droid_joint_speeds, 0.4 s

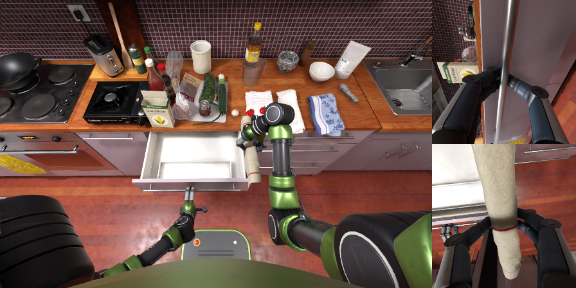R joints -3 7 113 39 -112 110, 483 -148 1033, 2 -7 -100, 0 -100 7, 33, tips 0 -26 145, 12 23 147, -12 25 147. L joints -47 -28 86 -43 -39 76, 374 123 809, 97 0 -23, -23 -1 -97, 0, tips 0 3 142, 12 0 144, -12 -1 143. Torso joints 747. Base. Head 0 60. Camera 100 0 1736, 50 0 -87, 0 -100 0

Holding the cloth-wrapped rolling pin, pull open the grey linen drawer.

[0.00, 0.00, 0.00, 0.00, 0.00, 0.00, 0.85, 0.000, 0.000, 0.000, 0.000, 0.000, 0.000, 0.000, 0.000, 0.000, -0.11, -0.04, 0.07, 0.11, -0.11, -0.01, 1.00, 0.000, 0.000, 0.000, 0.000, 0.000, 0.000, 0.000, 0.000, 0.000, 0.000, 0.000, 0.000, 0.000, 0.00, 0.00]
